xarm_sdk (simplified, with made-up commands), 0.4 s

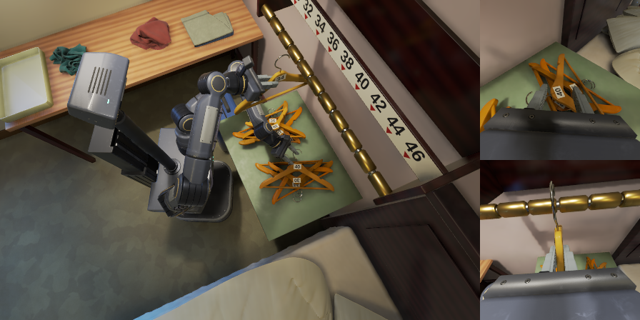R 455 159 1332, 81 39 -44, 43 -90 0, 14. L 602 48 882, 72 -38 -59, -47 -88 0, 50. Base. Camera 391 -331 1966, -5 32 -95, 100 3 -4
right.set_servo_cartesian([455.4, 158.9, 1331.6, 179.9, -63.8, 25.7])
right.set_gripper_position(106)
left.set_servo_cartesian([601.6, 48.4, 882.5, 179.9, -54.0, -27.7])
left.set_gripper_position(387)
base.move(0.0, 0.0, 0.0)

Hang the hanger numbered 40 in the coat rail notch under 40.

right.set_servo_cartesian([484.3, 171.5, 1322.8, 179.9, -63.9, 25.7])
right.set_gripper_position(0)
left.set_servo_cartesian([623.0, 35.6, 869.5, 184.6, -47.9, -31.4])
base.move(0.0, -0.1, 0.0)
